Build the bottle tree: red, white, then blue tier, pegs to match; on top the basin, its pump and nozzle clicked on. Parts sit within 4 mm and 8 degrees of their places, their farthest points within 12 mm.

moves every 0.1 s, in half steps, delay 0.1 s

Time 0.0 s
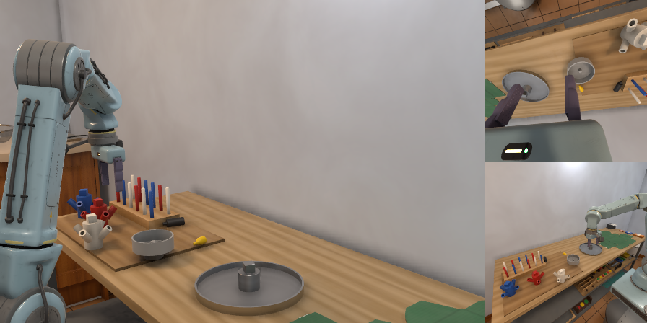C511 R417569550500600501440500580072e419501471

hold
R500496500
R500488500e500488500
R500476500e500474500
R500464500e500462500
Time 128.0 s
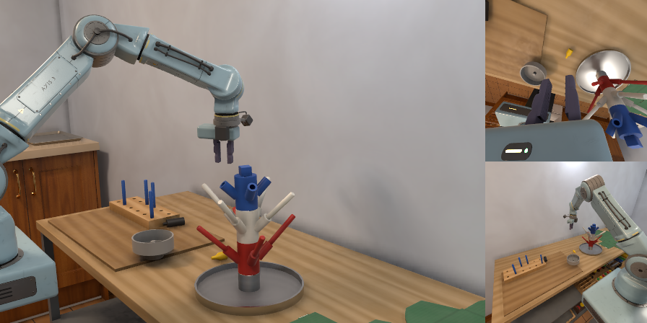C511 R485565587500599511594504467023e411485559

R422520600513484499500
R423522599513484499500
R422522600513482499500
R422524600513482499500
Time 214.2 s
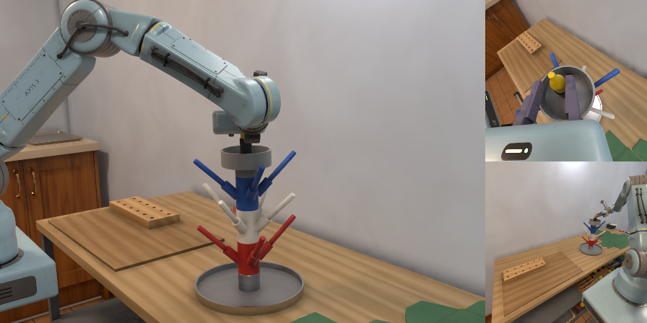C511 R503537527498541591600499502036e432482497

R500500500500498500464
hold
R501500499500500500500
hold
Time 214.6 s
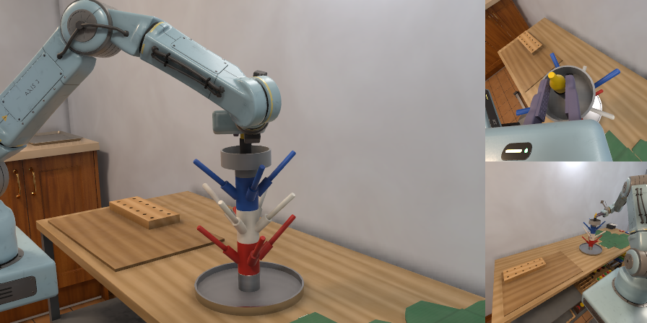C511 R503537527498541591600499503021e432482497

hold
R500500500
hold
hold
R498502504
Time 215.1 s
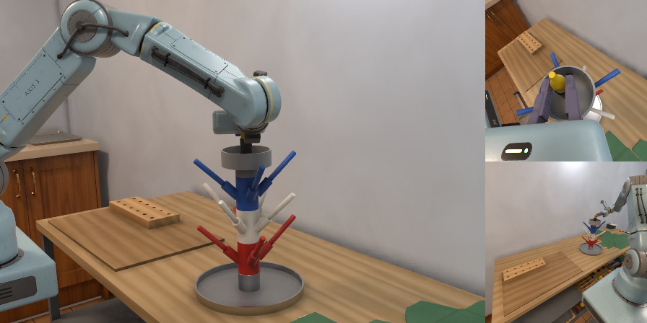C511 R503537527498541591600499503021e432482497

R498504507
R500508506
R500514503
R501518501
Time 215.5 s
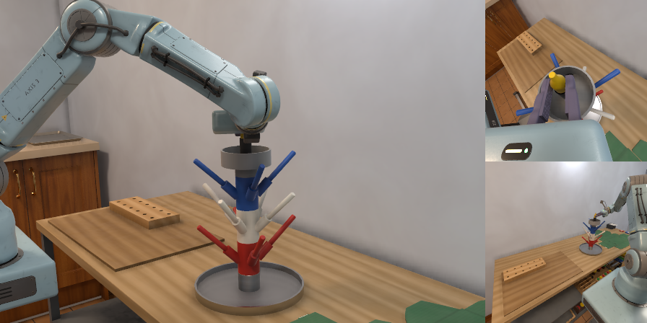C511 R503537528498541591600499502021e432482497

R501522501
hold
hold
R500512503
R500504503500500500500
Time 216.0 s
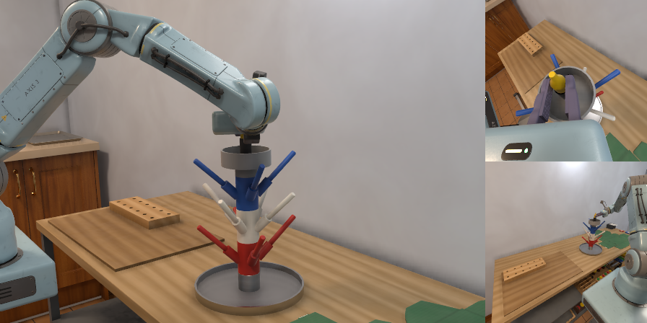C511 R503537528498539592600499502021e432482497

hold
R499502501
hold
hold
R499502501500500500515
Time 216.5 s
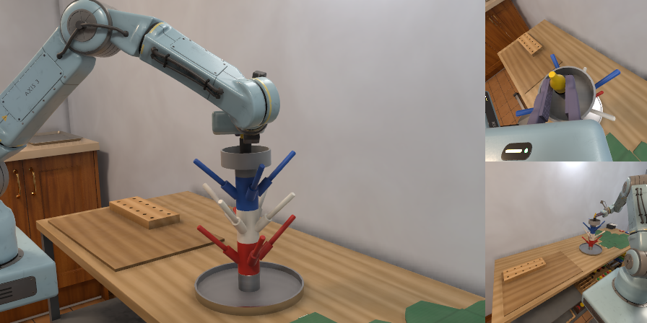C511 R503537528498539592600499502021e432482497

hold
hold
R500502500
hold
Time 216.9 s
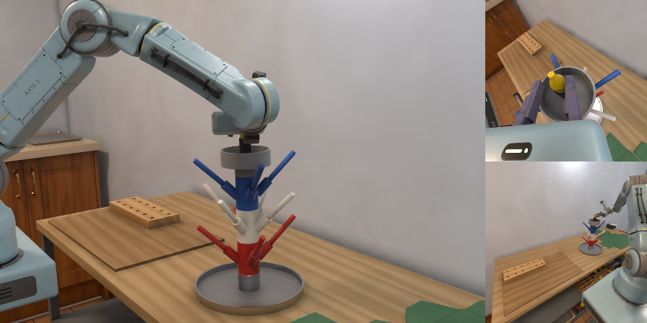C511 R503537528498540592600499502036e432482497

R506500500
R507500502
R506500500
hold
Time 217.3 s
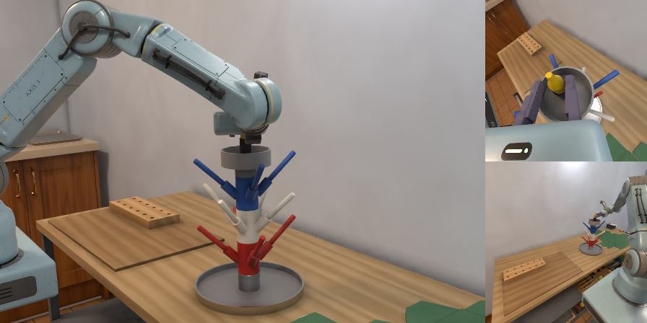C511 R504537528498540592600499502036e432483497

hold
hold
R499494484
R501486466
R503474445
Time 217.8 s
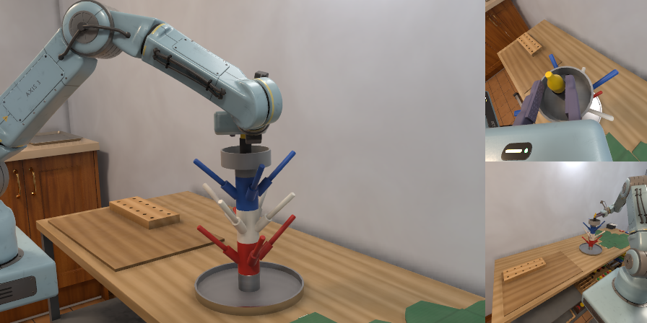C511 R504537527498540592600499502036e432483496

R501464432
R502450424
R502442424
R501454443
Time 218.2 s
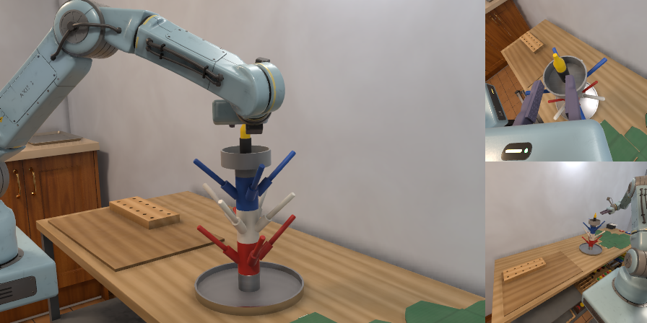C511 R504528513498540592600499502036e431483489

R501470466
R502484484
hold
hold
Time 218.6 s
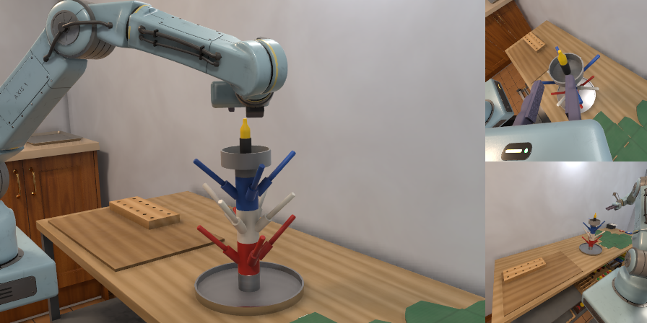C511 R505521504498540592600499502036e430483484

hold
hold
hold
hold
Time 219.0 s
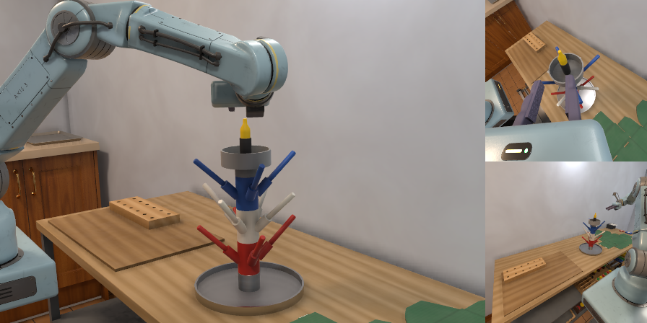C511 R505521504498540592600499502036e430483484

hold
hold
hold
hold
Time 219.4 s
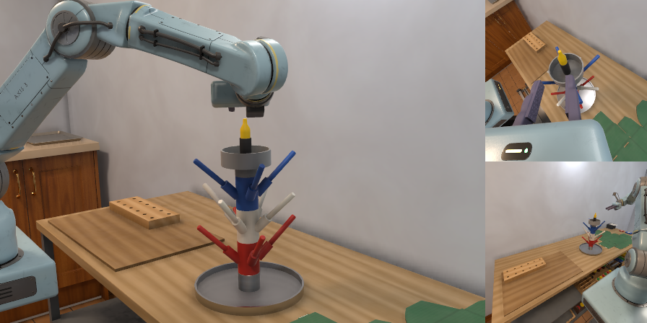C511 R505521504498540592600499502036e430483484

done
